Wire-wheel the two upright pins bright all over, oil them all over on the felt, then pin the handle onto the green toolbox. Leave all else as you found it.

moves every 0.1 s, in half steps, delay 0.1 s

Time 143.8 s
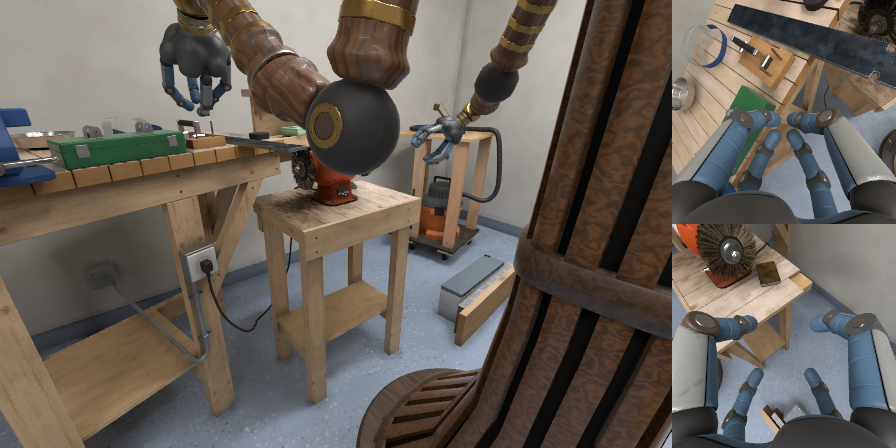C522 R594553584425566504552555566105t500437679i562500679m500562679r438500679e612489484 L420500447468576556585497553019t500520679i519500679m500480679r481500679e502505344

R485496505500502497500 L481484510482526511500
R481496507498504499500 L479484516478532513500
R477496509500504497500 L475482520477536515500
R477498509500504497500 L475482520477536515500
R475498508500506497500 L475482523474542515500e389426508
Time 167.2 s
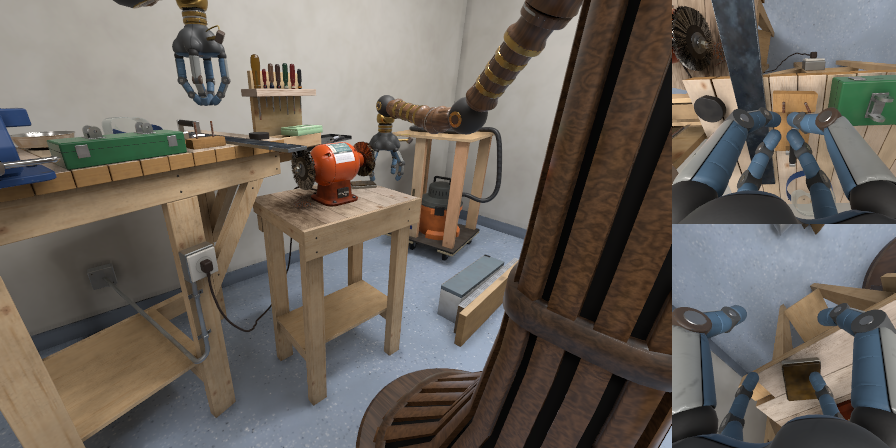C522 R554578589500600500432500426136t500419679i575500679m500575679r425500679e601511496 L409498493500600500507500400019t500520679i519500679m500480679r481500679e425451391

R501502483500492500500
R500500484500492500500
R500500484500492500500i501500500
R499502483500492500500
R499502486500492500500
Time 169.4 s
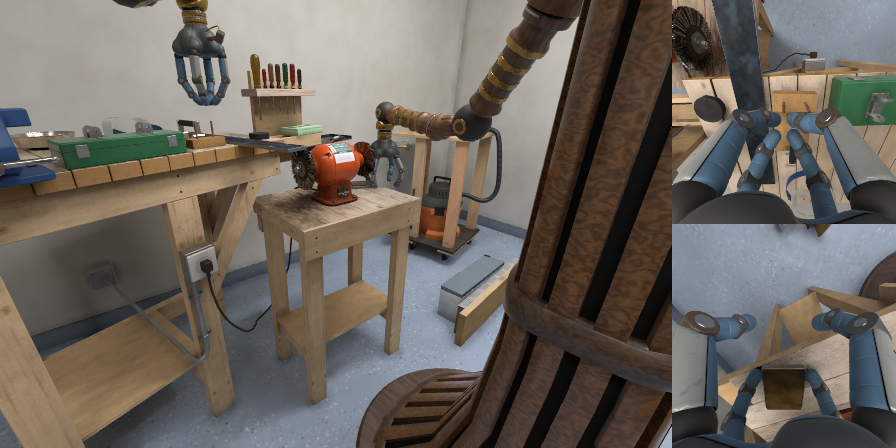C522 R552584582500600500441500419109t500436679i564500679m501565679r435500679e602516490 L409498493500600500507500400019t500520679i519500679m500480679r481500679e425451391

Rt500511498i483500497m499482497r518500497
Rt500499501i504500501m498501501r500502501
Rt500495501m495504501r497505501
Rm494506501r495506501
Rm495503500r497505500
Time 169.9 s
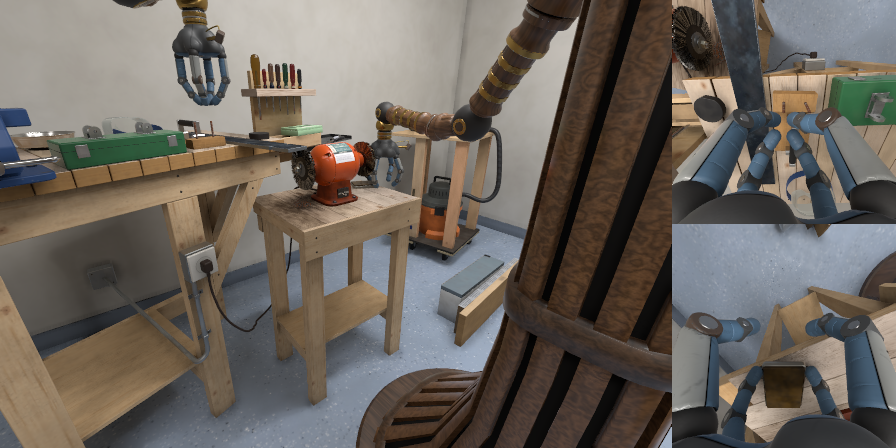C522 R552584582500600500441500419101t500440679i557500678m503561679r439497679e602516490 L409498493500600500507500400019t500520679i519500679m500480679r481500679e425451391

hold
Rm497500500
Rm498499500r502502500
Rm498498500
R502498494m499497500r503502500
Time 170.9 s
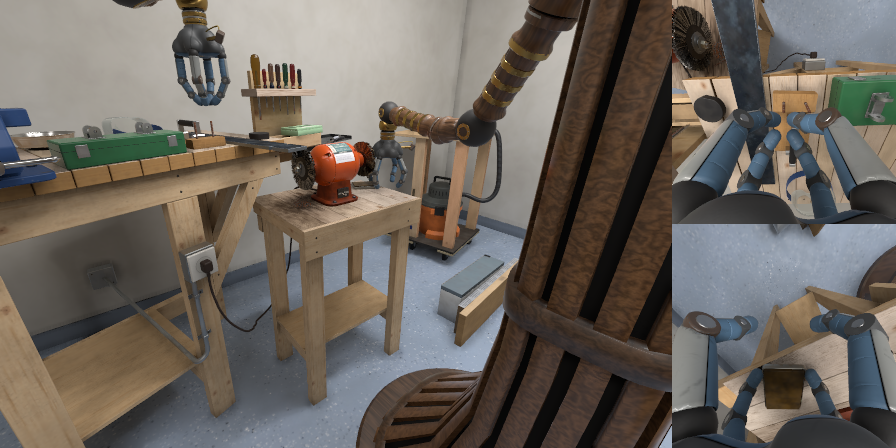C522 R555584577500600500437500422106t500438679i562500679m499564679r436500679e604519486 L409498493500600500507500400019t500520679i519500679m500480679r481500679e425451391

R524500463498510499500m500495499
R524498463498510499500m499495499r505502499
R524498463500510500500
R524500463500510500500m498495499
R522498461500512500500
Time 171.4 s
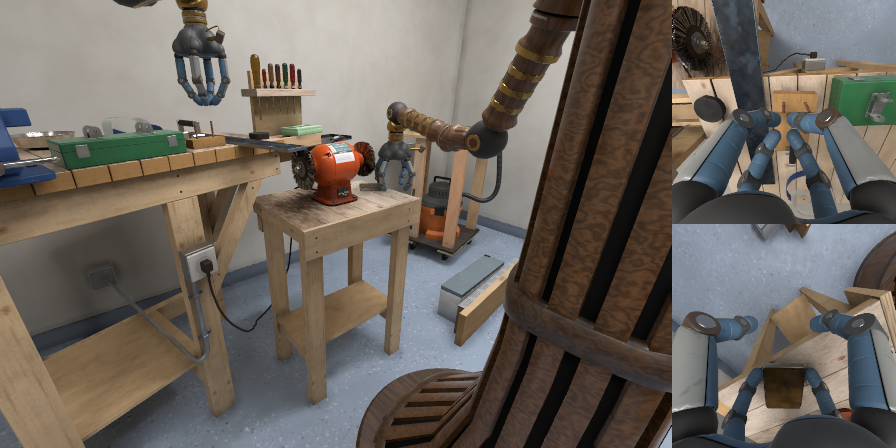C522 R562584567500600500430500429105t500438679i562500679m501562679r438499679e608526475 L409498493500600500507500400019t500520679i519500679m500480679r481500679e425451391

R524498460498512499500
R522498458498512499500
R519498459500514500500m497495500r505503500
R519500456500514500500
R519500456498514499500
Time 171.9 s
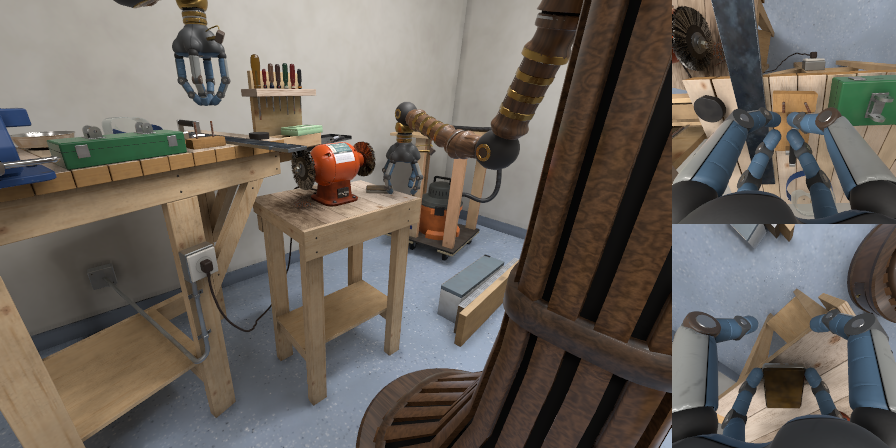C522 R568584556500600500421500439104t500438679i562500679m501562679r438499679e611531464 L409498493500600500507500400019t500520679i519500679m500480679r481500679e425450391

R519498456498514499500r505504499
R519498456499516502500m497496499
R520500454499516502500
R519500456498514499500m496496499
R519500456498514499500r504504499
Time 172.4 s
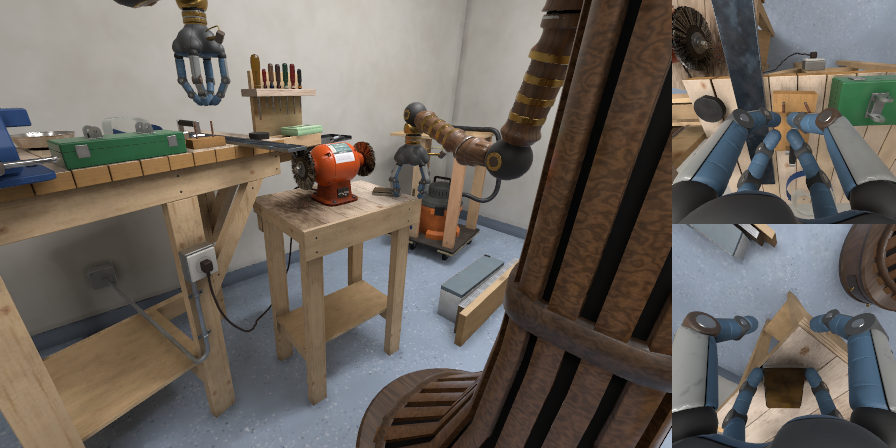C522 R573584544500600500413500451104t500438679i562500679m501562679r439500679e613536451 L409498492500600500507500400019t500520679i519500679m500480679r481500679e425450391

R519498456500516500500
R517500465500512500500
R511500478500506500500
R506498490498504499500 L501498498
Rm497495499
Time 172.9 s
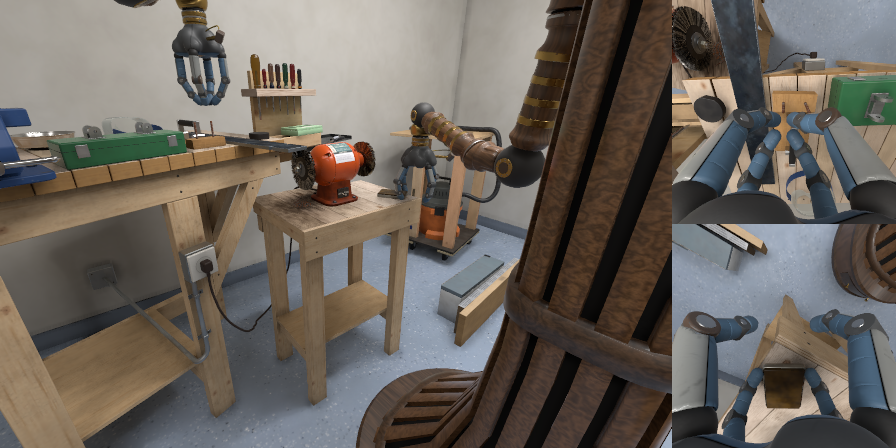C522 R577584535500600500408500461105t500438679i562500679m500562679r438500679e614538441 L409498492500600500507500400019t500520679i519500679m500480679r481500679e425450391

hold
hold
Rm496495499
hold
R501500498
hold
R500500500
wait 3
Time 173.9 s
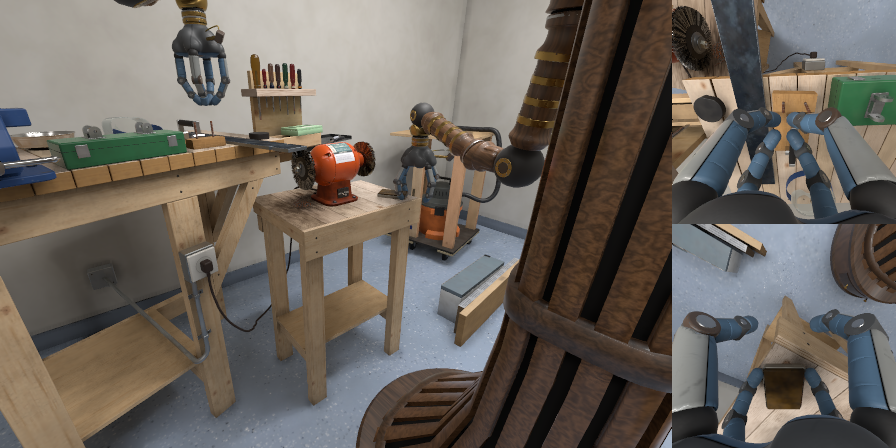C522 R577584535500600499408500461104t500438679i562500679m500562679r438500679e614538441 L409498492500600500507500400019t500520679i519500679m500480679r481500679e425450391

Rt500494500i506500500m496502499r499504499
Rt500490500i510500500m496507499r493504499
Rm496509499r491503499
Rm498508500r492502500
Rm500506500r494499500
Rm503502501r498497501
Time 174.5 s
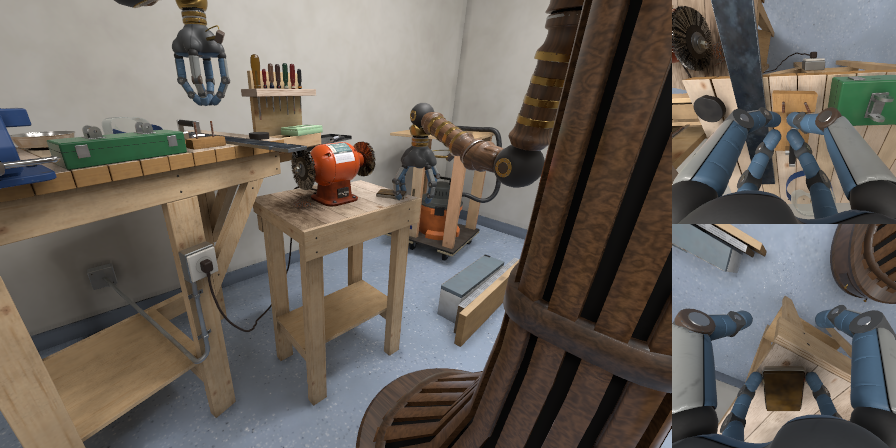C522 R577584535501600499408500461124t500428679i571500679m496572678r428503678e614538441 L409498492500600500507500400019t500520679i519500679m500480679r481500679e425450391

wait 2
Rm501499500
hold
R503498500
R503494500
R501486498
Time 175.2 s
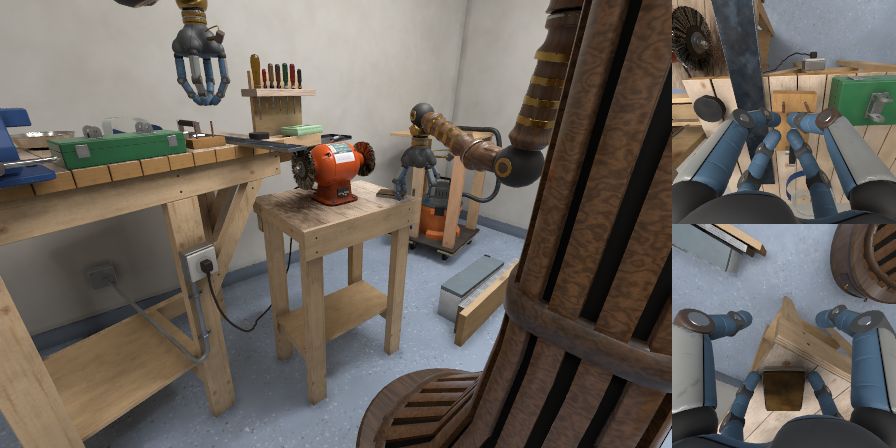C522 R577584535501600499408500461124t500428679i571500679m499572679r428500679e614538441 L409498492500600500507500400019t500520679i519500679m500480679r481500679e425450391

R501476498
R501472498
R501478498
R500486500
hold
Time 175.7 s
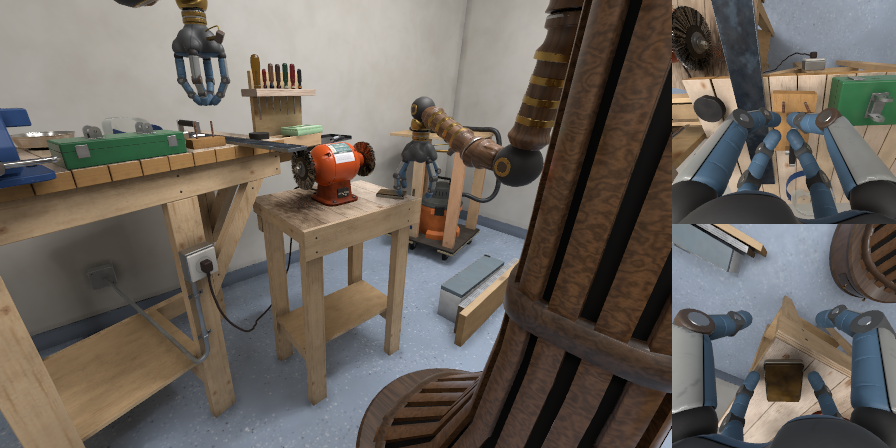C522 R577579535500600500408500461124t500428679i571500679m500572679r428500679e614537442 L409498492500600500507500400019t500520679i519500679m500480679r481500679e425450391

R501498498
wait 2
R501498498
R501492498 L501500498
R501486498e500488506 Le505492507
R501480498e499478504 Le505488507
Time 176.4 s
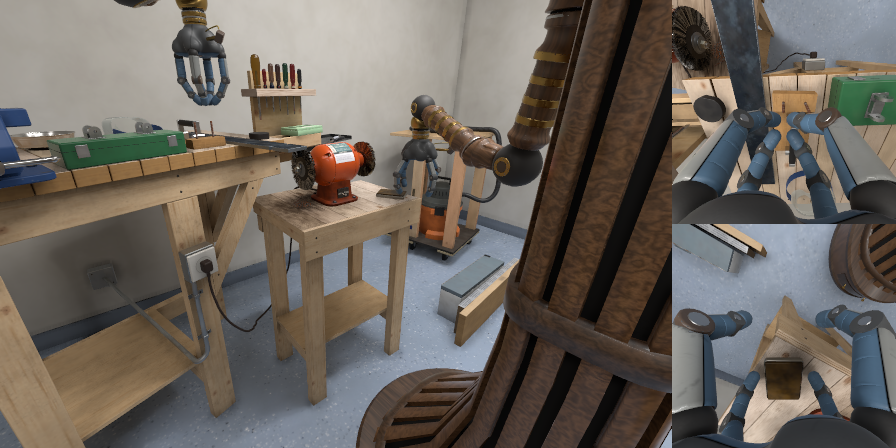C522 R577578535501600499408500461124t500428679i571500679m500572679r428500679e614537443 L409498492500600500507500400019t500520679i519500679m500480679r481500679e425451391

R503474500e499474504 Le506486505
R501470498e499470504 Le506486505
R501466498e499464504 Le506482505
R501462498e499462504 Le506480505
R501460498e500460506 Le507480504
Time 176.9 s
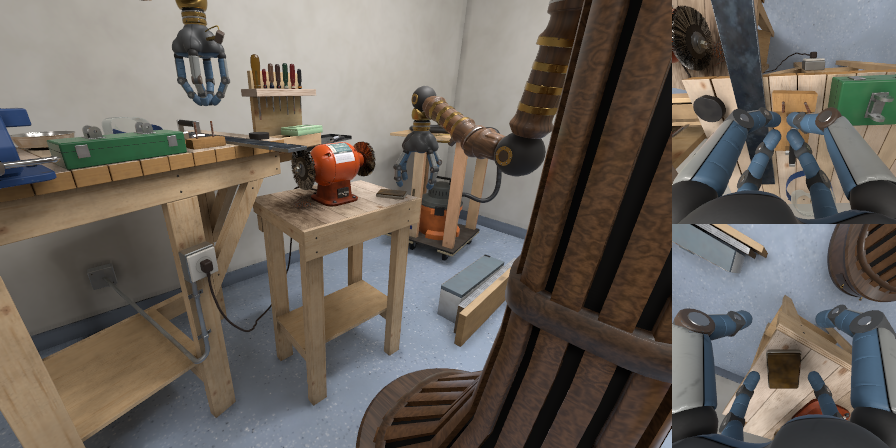C522 R577569535501600499408500461124t500428679i571500679m500572679r428500679e614528442 L409498493500600500507500400019t500520679i519500679m500480679r481500679e426446390

R500460500e500458506 L503500497500500500500e509478505
R502460501e499458504 L503498497e509478505
R501460498e499460504 Le509478505
R501462498e499462504 Le508480506
R501466498e499466504 Le508480506
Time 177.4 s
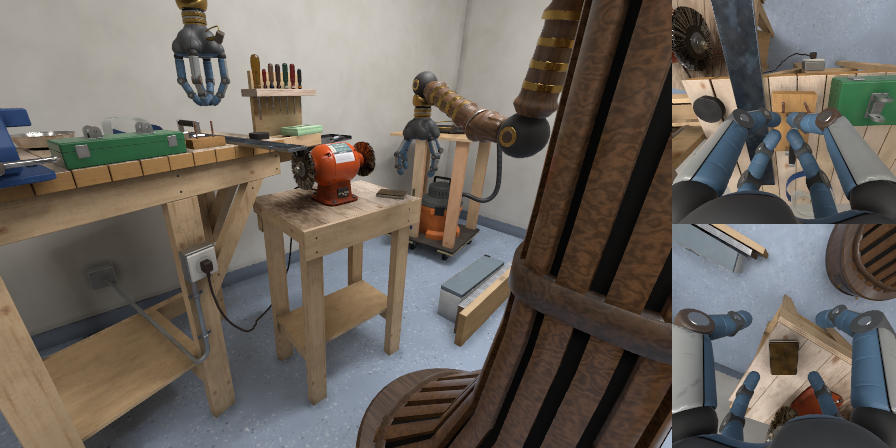C522 R577559535501600499408500461124t500428679i571500679m500572679r428500679e614519443 L409499492500600500507500400019t500520679i519500679m500480679r481500679e427441390

R501470498e499470504 Le508482506
R501474498e499476504 Le508486506
R501480498e500482506 Le505488507
R501486498e500488506 L501496498
hold
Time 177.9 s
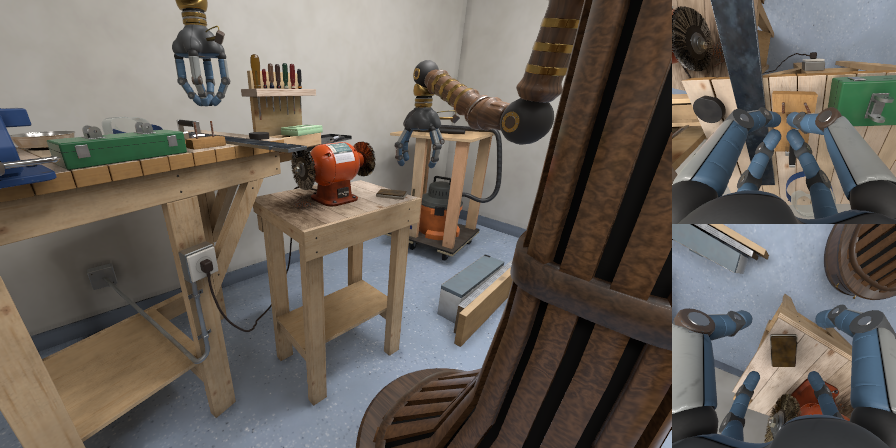C522 R577552535501600499408500461124t500428679i571500679m500572679r428500679e614511442 L409499492500600500507500400019t500520679i519500679m500480679r481500679e428437390

hold
hold
hold
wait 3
Re508498509
hold
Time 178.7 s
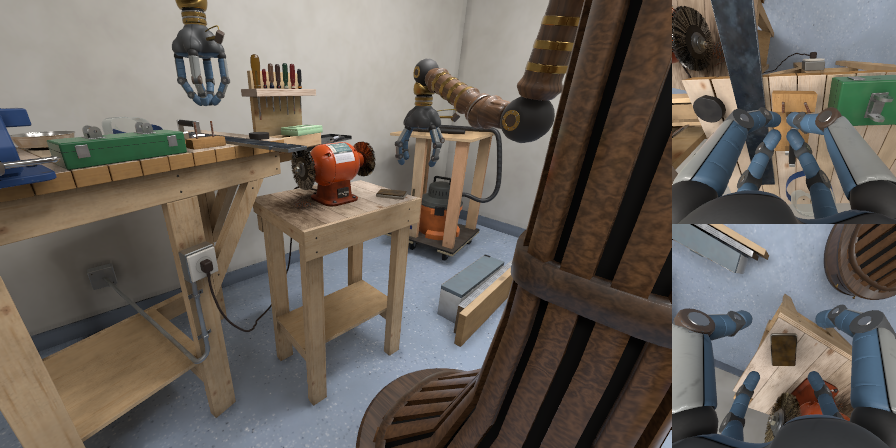C522 R577551535500600499408500461124t500428679i571500679m500572679r428500679e614510442 L409498492500600500507500400019t500520679i519500679m500480679r481500679e428436390

hold
Re511498509
hold
hold
Re511500509
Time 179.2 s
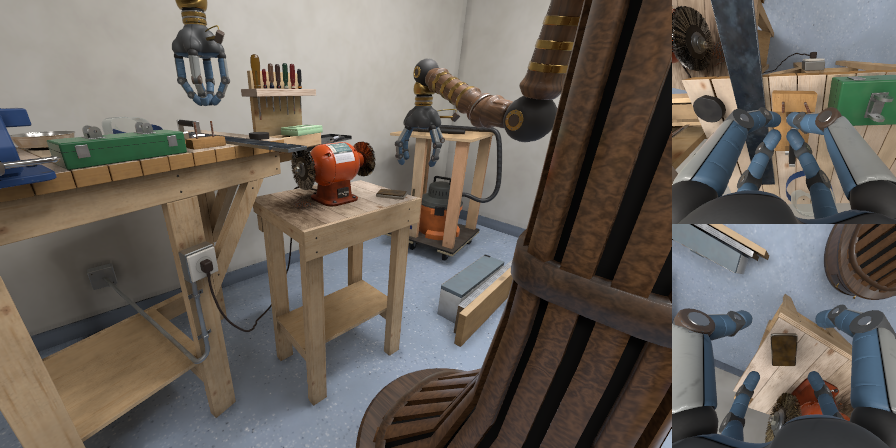C522 R577551535501600499408500461124t500428679i571500679m500572679r428500679e616510443 L409498492500600500507500400019t500520679i519500679m500480679r481500679e428436390

R501498498
Re514498512
hold
Re514498512
hold
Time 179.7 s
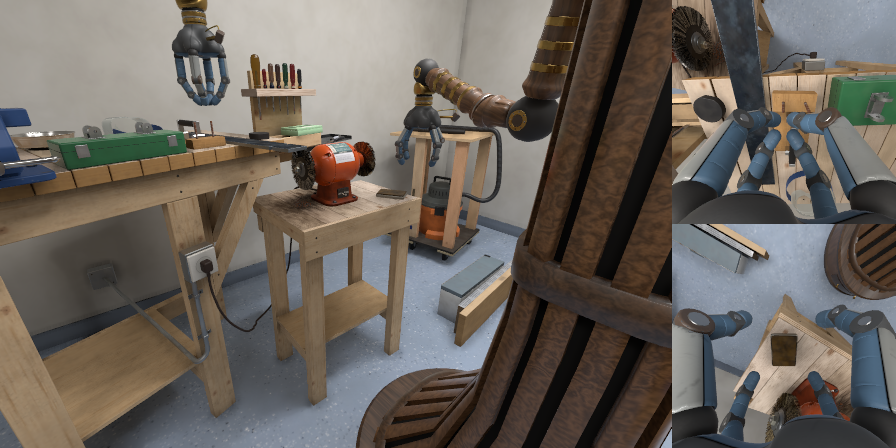C522 R577551535501600499408500461124t500428679i571500679m500572679r428500679e619510445 L409498492500600500507500400019t500520679i519500679m500480679r481500679e428436390

Re518498513
hold
Re520496514
Re523496517
Re523496517
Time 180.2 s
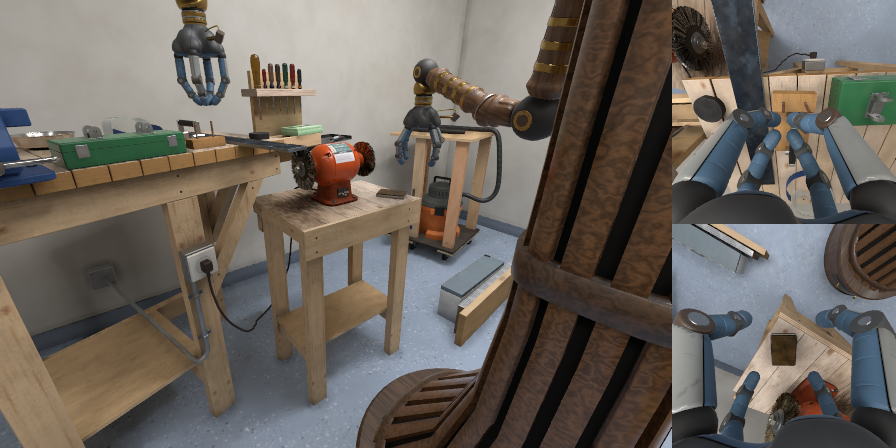C522 R577551535501600500408501461124t500428679i571500679m500572679r428500679e622510446 L409498493500600500507500400019t500520679i519500679m500480679r481500679e428436390

Re524494518
Re527494518
Re530494520
Re533492523
Re535490524
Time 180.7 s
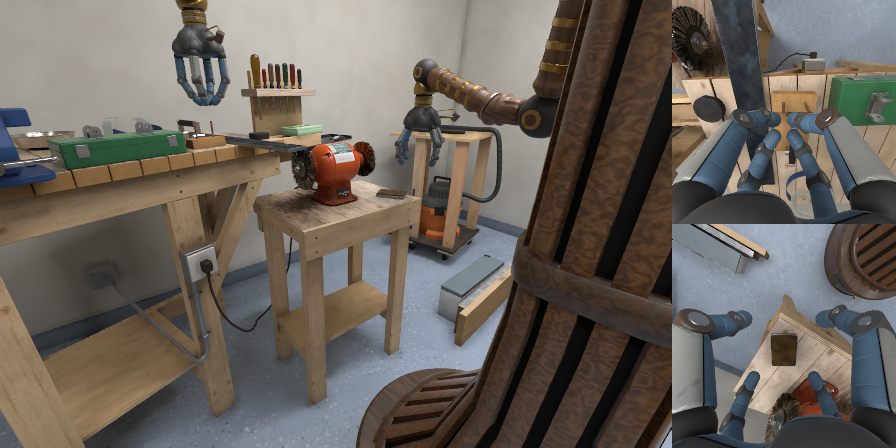C522 R577551535501600500408501461124t500428679i571500679m500572679r428500679e628509449 L409498492500600500507500400019t500520679i519500679m500480679r481500679e428436390

Re536490525
Re538488527
Re538486530
Re539484531
Re541482532
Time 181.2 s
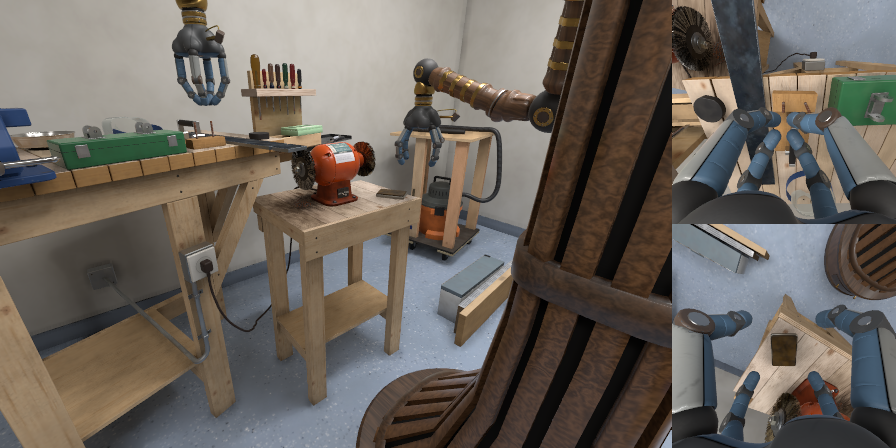C522 R577551535501600500408501461124t500428679i571500679m500572679r428500679e637506454 L409498493500600500507500400019t500520679i519500679m500480679r481500679e428436390

Re540480534
Re538478535
Re538476535
Re537476537
Re537474537
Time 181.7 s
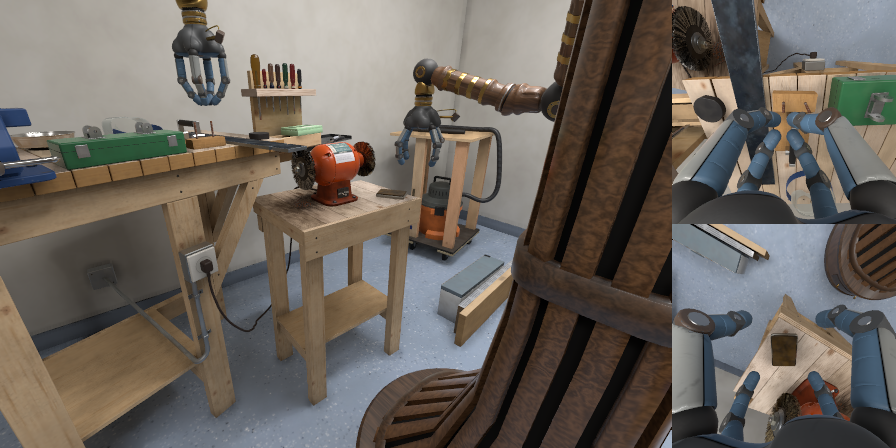C522 R577551535501600500408501461124t500428679i571500679m500572679r428500679e648501462 L409498493500600500507500400019t500520679i519500679m500480679r481500679e428436390

Re536472538
Re533470538
Re532468540
Re530466539
Re529466540
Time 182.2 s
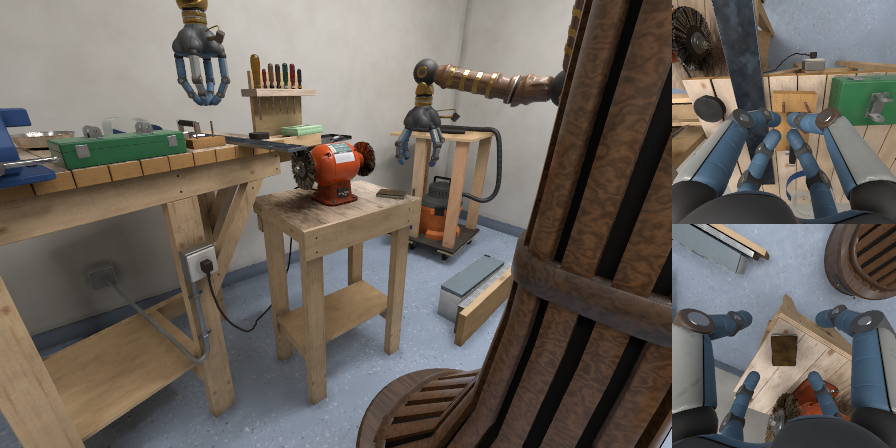C522 R577551535501600500408501461124t500428679i571500679m500572679r428500679e659493472 L409498493500600500507500400019t500520679i519500679m500480679r481500679e428436390

Re526464540
Re525462542
Re523460541
Re520458541
Re518456541
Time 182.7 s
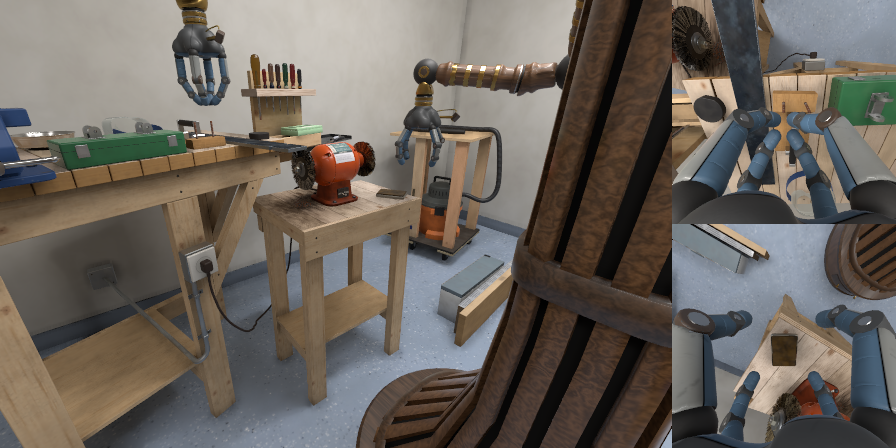C522 R577551535501600500408501461124t500428679i571500679m500572679r428500679e667483482 L409498493500600500507500400019t500520679i519500679m500480679r481500679e428436390

Re516456543
R500498497500506503500t500505500i495500500m500495500r504500500e510468532
R498498499500520503500t500510500i490500500m500490500r510500500e499494507
R498496499502540501500t500512500i488500500m500488500r512500500
R498496499502562501500t500512500i488500500m500488500r512500500
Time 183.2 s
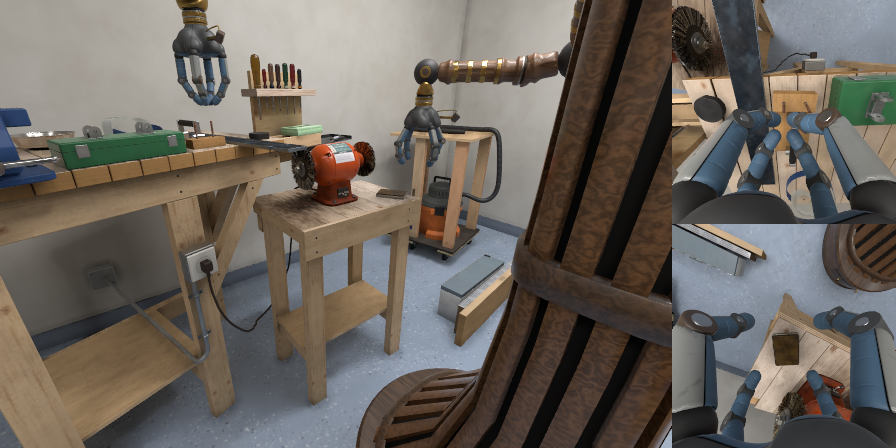C522 R577551535500600500404500472111t500435679i566500679m500566679r433500679e671474490 L409498493500600500507500400019t500520679i519500679m500480679r481500679e428436390

R497498497502574501500t500512500i488500500m500488500r512500500
R497498500502578501500t500512500i488500500m500488500r512500500e474538472
R494498500502580501500t500512500i488500500m500488500r512500500
R496498502502580501500t500512500i488500500m500488500r512500500
R496498499502580501500t500512500i488500500m500488500r512500500e460542461
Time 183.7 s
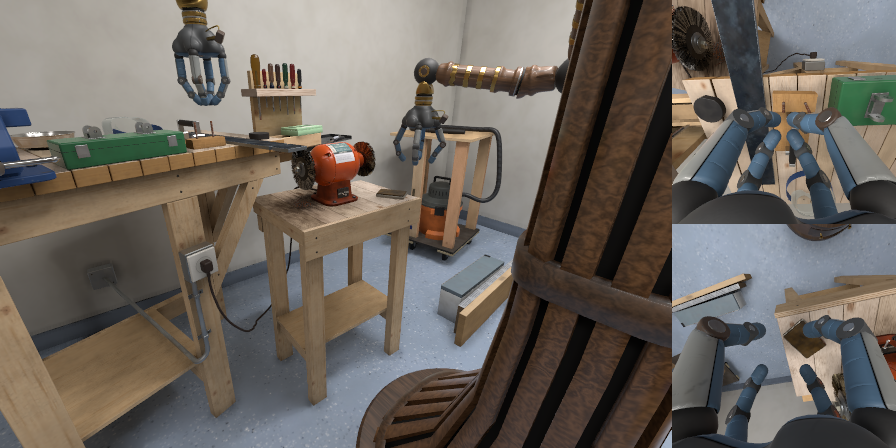C522 R576550536498600501410498543076t500453679i548500679m500548679r451500679e665485479 L409498493500600500507500400019t500520679i519500679m500480679r481500679e428436390

R497496497502578501500t500512500i488500500m500488500r513500500
R496496499502578501500t500512500i488500500m500488500r513500500
R497498500502580504500t500512500i487500500m500488500r513500500
R497498500502580504500t500512500i487500500m500488500r513500500
R497498500500578503500t500510500i487500500m500487500r513500500e446532465
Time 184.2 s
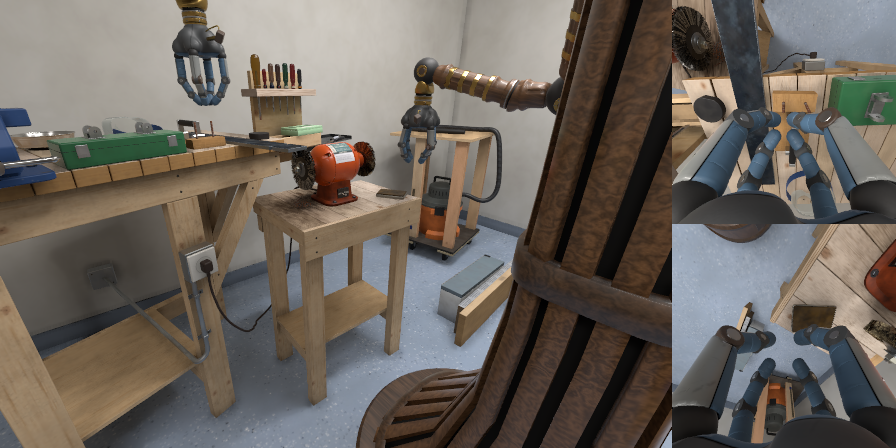C522 R575550537497600503474496596036t500474679i529500679m500530679r471500680e651500463 L409498493500600500507500400019t500520679i519500679m500480679r481500679e428436390

R496498499500578503500t500505500i494500500m500494500r507500500
R496498499500578503500t500503500i495500499m500494499r506500499
R496498499500578503500t500504498i494500497m500494497r507500497e447520470
R497498500502580504500t500501500i498500500m500498500r502500500
R496500499500578506500i499500500m500499500r501500500e455514475
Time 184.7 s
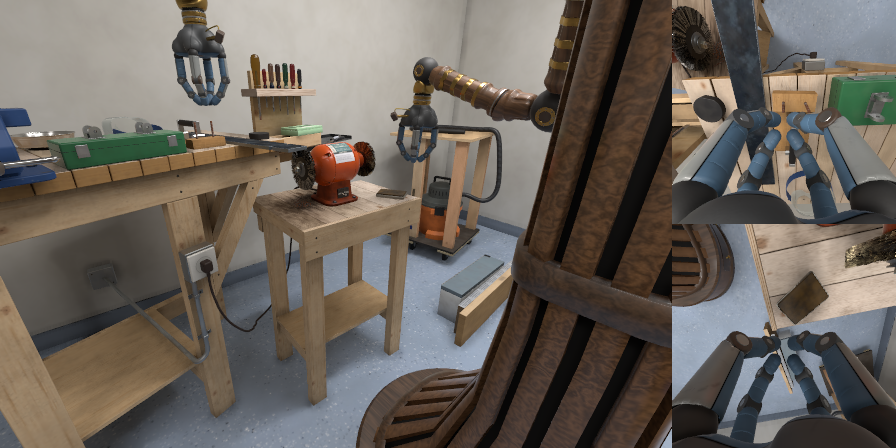C522 R573550537497600505541497591019t500481678i519500678m500520678r481500678e638506454 L409498493500600500507500400019t500520679i519500679m500480679r481500679e428436390

R488500495501572508500
R484502491502564510500
R479506485504554514500
R472508481504546517500
R464510477506536518500
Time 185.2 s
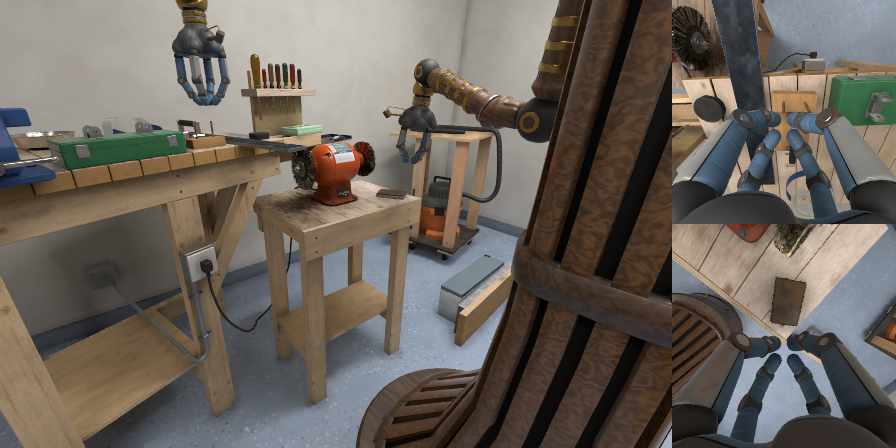C522 R569551536489599509587505549020t500480679i520500679m500520679r481500679e623510442 L409498493500600500507500400019t500520679i519500679m500480679r481500679e428436390

R457512474509526521500e412502412
R449516467511518525500e416496405
R444522460512510526500e424488401
R441524458515506529500
R435524456517504530500
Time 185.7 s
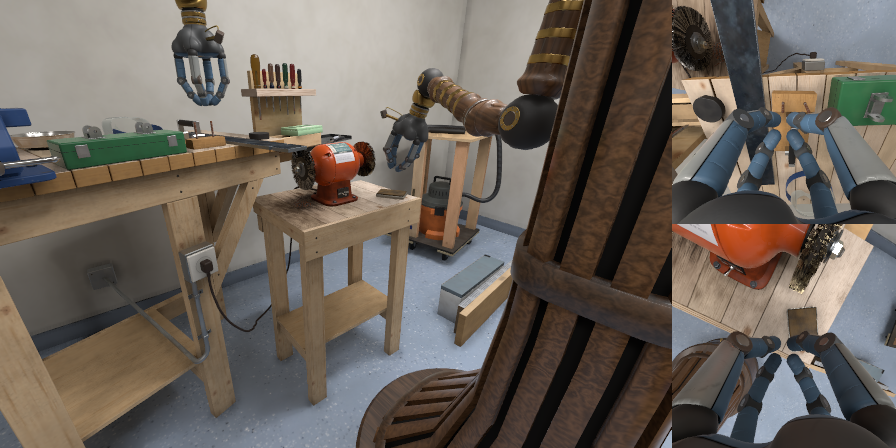C522 R554556528470593520592523532020t500480679i520500679m500520679r481500679e600510416 L409498492500600500507500400019t500520679i519500679m500480679r481500679e428436390

R433524456517502530500
R434526457517502530500
R434526457517502530500
R433526456515502531500
R433526456515500531500e486476446
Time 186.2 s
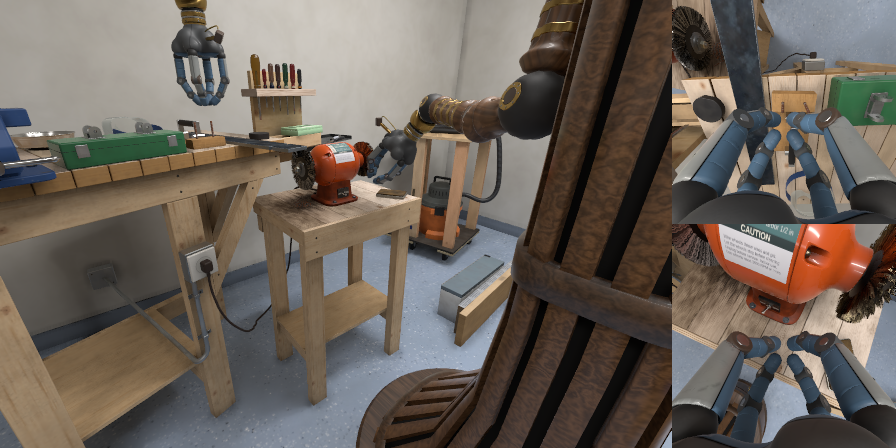C522 R534562516445577534583544535020t500480679i520500679m500520679r481500679e585501390 L409498492500600500507500400019t500520679i519500679m500480679r481500679e428436390

R436526458515500531500
R449520467512502526500
R464514477509502518500
R483506489505500510500
hold
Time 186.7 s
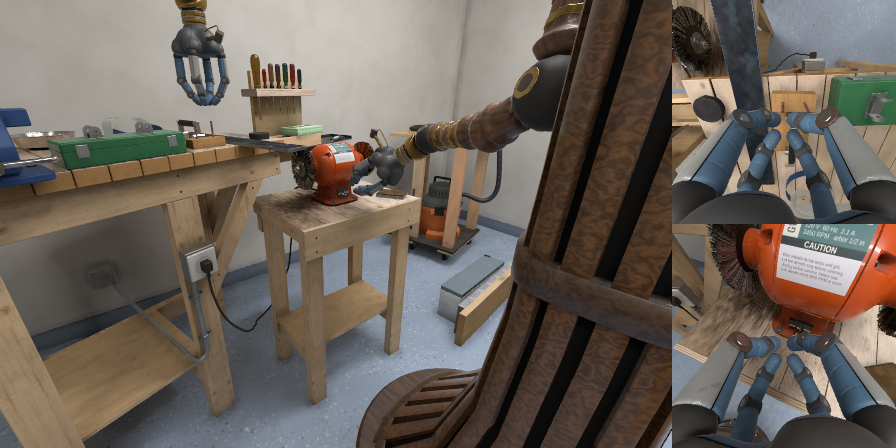C522 R519568507430558542572557539020t500480679i520500679m500520679r481500679e585497379 L409498492500600500507500400019t500520679i519500679m500480679r481500679e428436390

hold
hold
hold
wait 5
R493506505t500505500i495500500m500496500r505500500 L504512501
R484514510 L504528501
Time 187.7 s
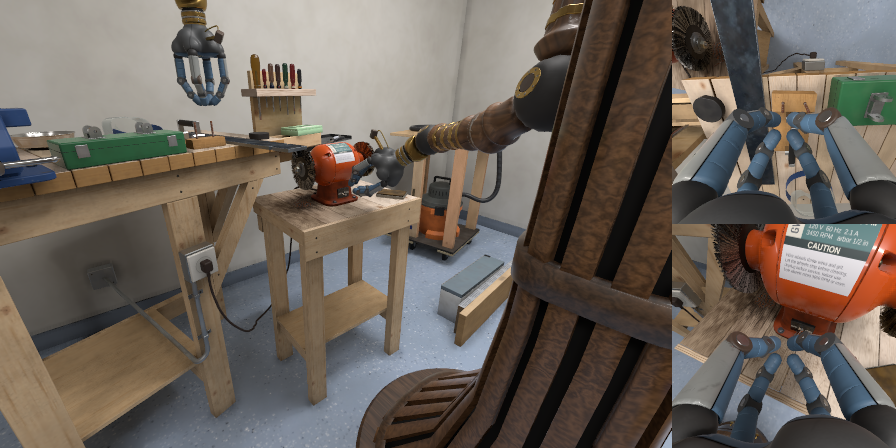C522 R519568507430558542571558540020t500480679i520500679m500520679r481500679e585497379 L409499492500600500507500400019t500520679i519500679m500480679r481500679e428436390

R476524516t500505500i495500500m500495500r505500500 L506544502
R469530521t500505500i495500500m500495500r506500500 L506550502
R468532522t500505500i495500500m500495500r506500500 L506546502
R468528522t500505500i495500500m500495500r506500500 L504532501
R474522518t500506500i494500500m500494500r507500499 L504520498
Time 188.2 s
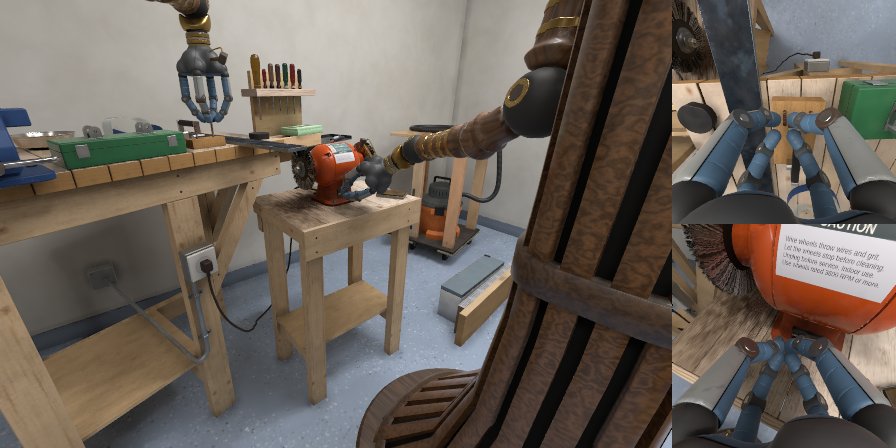C522 R510576513430558542571558540006t500488680i513500680m500514679r488500680e586500387 L409511493500600500507500400019t500520679i519500679m500480679r481500679e431442391

R489516517t500506499i493500499m500494499 L504510498t500497500i497500500m500503500r503500500
R504508514m501493499 Lt500495500i495500500m500505500r505500500
R515500513t500507496i492499495m501492496r510500495e500504516 Lt500495500i495500500
R518498513t500507496i491499495m501491495e500504513 L503498500t500495500i494500500m500505500r506500500
R520498514t500508496r512499496 Lt500495500i494500500m500505500r505500500
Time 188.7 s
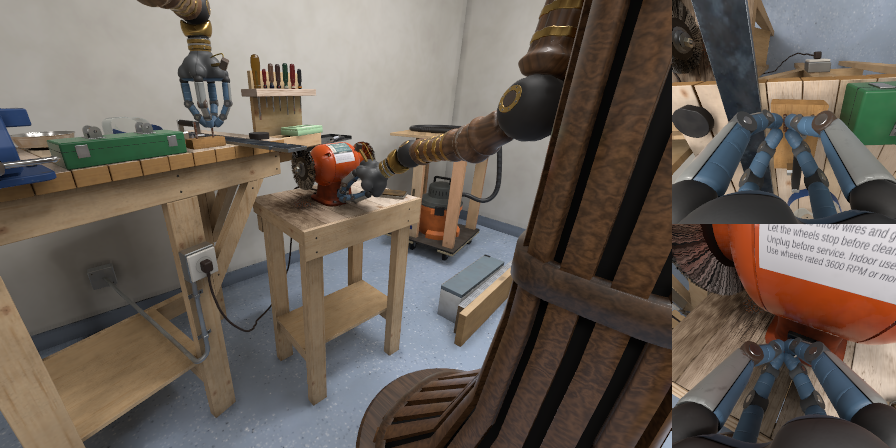C522 R508579517430558541571558540003t500489681i511500681m499513681r489500682e586503393 L410513493500600500507500400011t500515679i515500679m500484679r485500679e431443391

R517496511 Lt500495500i494500500m500505500r506500500
R513494503t500507496i492501496m501491495 Lt500495500i494500500m500506500r506500500
R524484484r509500494 Lt500494499i494500499m500507499r507500499
R538474464i493502496 Lt500493496i489500494m500511494r511500494
R534472460t500507496m501492496 Lt500482487i472500479m500527480r528500479
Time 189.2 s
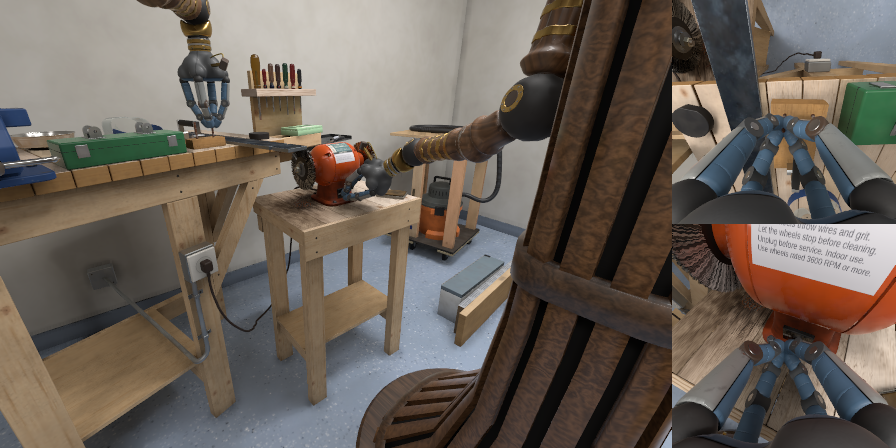C522 R513577515430558542571558540003t500489681i510501680m500512680r490500682e587502392 L409513493500600500507500400002t500510680i511500681m500488681r489500681e431443391

R523480467 Lt500472478i458500463m500541464r541500464
R514490483i493500496m500493496r508500495 Lt500470476i455500460m500544461r544500460
Rt500506497 L503498500i457500461m500543462
Rr508500495
Ri493500496
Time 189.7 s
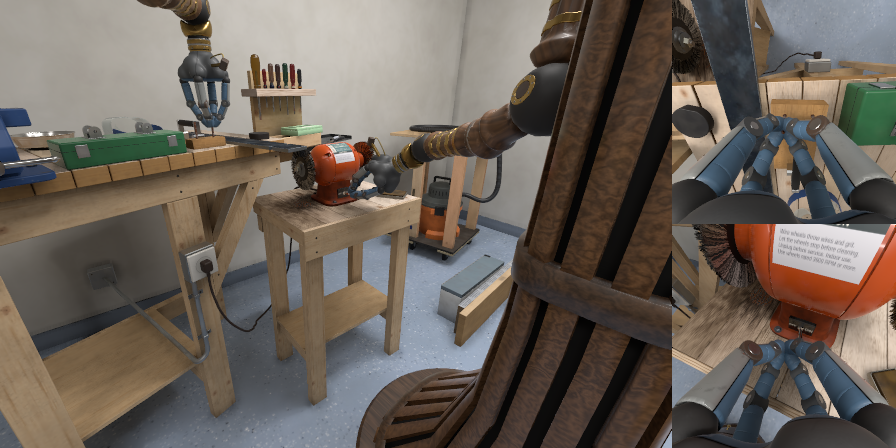C522 R517573510430558542571558540003t500490680i511501680m500512680r489501681e586499383 L410514493500600500507500400000t500508678i509500679m500490679r491500679e432443391

Rt500505496r508501495 Lt500472478i457499462
R503498497
R503498497 L504496498
Rt500505497i494501496m501493496
R503498500r507500496
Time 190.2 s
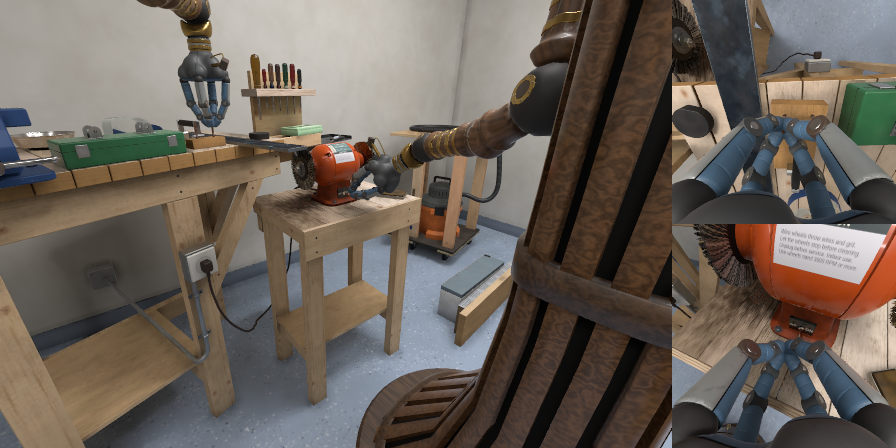C522 R517573510430558542571558540003t500489679i511501680m500512680r489501680e586499383 L410513493500600500507500400000t500508678i509500679m500490679r491500679e431443391

hold
hold
Rm500494496
Rr507501496
Rt500504497i494500496
